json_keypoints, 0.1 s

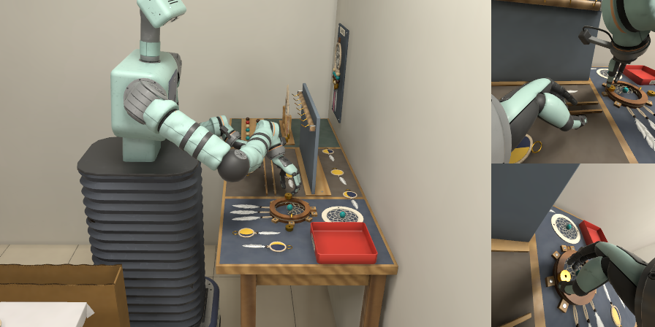R 486 -122 57, 1 1 -100, 67 -74 0, 33, tips 13 16 104, 20 62 105, 6 63 105. L 368 15 75, 18 -72 -67, -97 -24 0, 15, tips 13 -20 104, 13 -58 105, 5 -36 62. Base. Camera 345 -1509 798, 0 91 -42, 100 0 0
{"right": {"points": [484.3, -123.2, 176.7, 467.9, -102.3, 56.7, 503.6, -141.9, 56.8], "thumb": [12.8, 16.4, 104.2], "index": [20.3, 61.9, 105.1], "middle": [5.8, 62.7, 104.9]}, "left": {"points": [346.5, 101.5, 155.1, 351.5, 10.7, 74.9, 385.3, 19.2, 75.0], "thumb": [12.8, -19.7, 104.3], "index": [13.1, -58.3, 105.0], "middle": [4.7, -36.2, 62.0]}, "base": [0.0, 0.0, 0.000]}

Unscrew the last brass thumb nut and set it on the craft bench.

{"right": {"points": [484.7, -127.1, 170.0, 469.5, -105.4, 50.0, 500.4, -148.6, 50.0], "thumb": [12.9, 16.5, 104.2]}, "left": {"points": [346.2, 101.9, 154.9, 351.2, 11.0, 74.8, 385.3, 19.6, 75.0], "thumb": [12.9, -19.5, 104.4], "index": [12.9, -58.5, 105.0], "middle": [4.6, -36.2, 62.1]}, "base": [0.1, -0.1, 0.000]}
